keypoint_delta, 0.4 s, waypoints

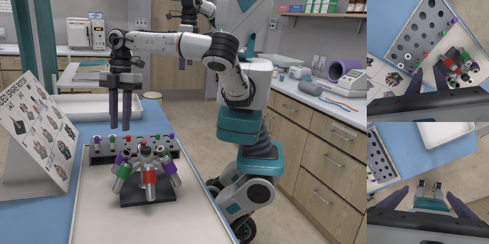R 24 205 1198, 0 100 0, 26 0 97, 128. L -180 337 788, 0 98 -17, 90 -8 -44, 34. Base. Camera 486, 2 37 93, 100 -6 0

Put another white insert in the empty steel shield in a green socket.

R500500500500500500500500500 L463518539494507521510502545 B500500500
